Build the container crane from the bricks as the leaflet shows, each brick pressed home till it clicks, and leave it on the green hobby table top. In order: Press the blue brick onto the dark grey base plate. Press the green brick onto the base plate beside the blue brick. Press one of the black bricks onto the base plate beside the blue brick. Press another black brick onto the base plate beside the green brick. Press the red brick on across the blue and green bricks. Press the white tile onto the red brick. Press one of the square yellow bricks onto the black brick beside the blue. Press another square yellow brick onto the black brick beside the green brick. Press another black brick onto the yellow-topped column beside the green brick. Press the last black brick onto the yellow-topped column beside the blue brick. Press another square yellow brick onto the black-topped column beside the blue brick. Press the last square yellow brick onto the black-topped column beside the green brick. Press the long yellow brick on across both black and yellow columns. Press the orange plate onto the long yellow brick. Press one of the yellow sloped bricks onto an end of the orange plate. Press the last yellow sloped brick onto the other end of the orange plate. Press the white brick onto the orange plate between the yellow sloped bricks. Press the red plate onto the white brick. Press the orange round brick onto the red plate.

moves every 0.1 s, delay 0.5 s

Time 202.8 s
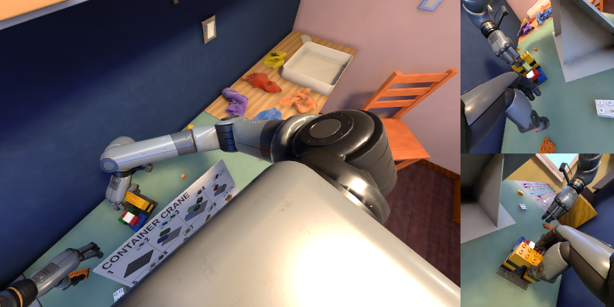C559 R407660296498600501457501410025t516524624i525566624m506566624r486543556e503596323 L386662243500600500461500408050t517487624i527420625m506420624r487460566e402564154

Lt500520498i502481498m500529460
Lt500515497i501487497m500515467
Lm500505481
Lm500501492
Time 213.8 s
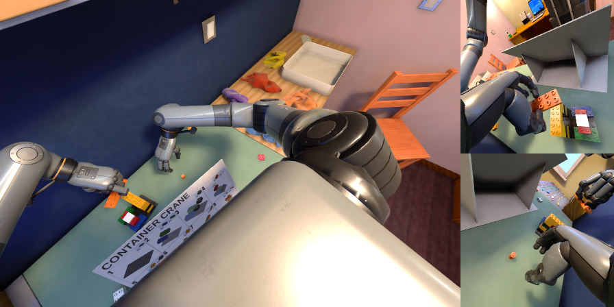C559 R438662337499600502457501410050t517513624i527580625m506580625r487540566e529592336 L408639296500600499400500502014t517475608i526434609m506456566r487459558e393589213

L500512499
L500508499
L500505499
hold
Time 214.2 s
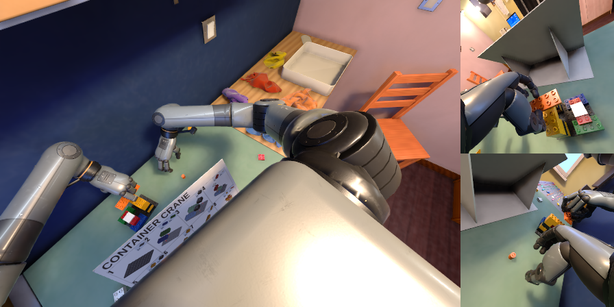C559 R438662337499600502457501410050t517513624i527580625m506580625r487540566e529592336 L409652296500600499404501526014t517475608i526434609m506456566r487459558e396591221

hold
hold
hold
hold
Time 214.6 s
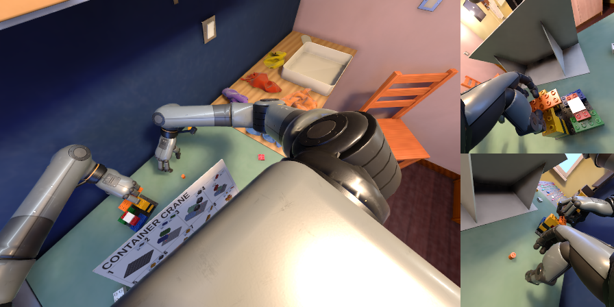C559 R438662337499600502457501410050t517513624i527580625m506580625r487540566e529592337 L409656296500600499404500528014t517475608i526434609m506456566r487459558e397593222

L499504501
L498508501499500501500
L499509501
L500506500
L500503500
hold
